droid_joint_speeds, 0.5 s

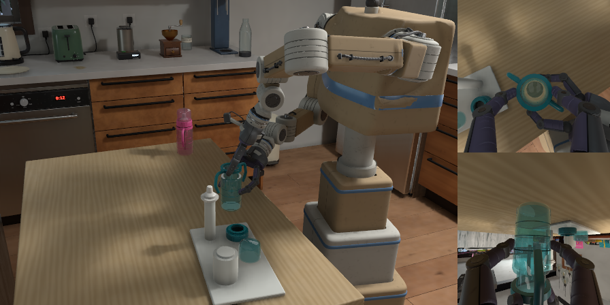R joints 9 -7 -45 84 1 -33 -89, 428 110 66, 64 61 -47, -69 73 0, 55, tips 0 -38 146, 0 33 146. L joints 99 17 -113 109 -60 -23 -108, 432 114 134, 40 -13 -90, -31 -95 0, 55, tips 0 37 146, 0 -34 146. Torso joints 550. Base. Camera 611 1265 659, -13 -91 -38, -99 14 1

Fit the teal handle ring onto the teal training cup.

[0.00, 0.00, 0.00, 0.00, 0.00, 0.00, 0.00, 0.68, 0.000, 0.000, 0.000, 0.000, 0.000, 0.000, -0.05, -0.01, -0.02, -0.03, 0.04, -0.04, -0.03, 0.68, 0.000, 0.000, 0.000, 0.000, 0.000, 0.000, 0.000, 0.000, 0.000, 0.000]
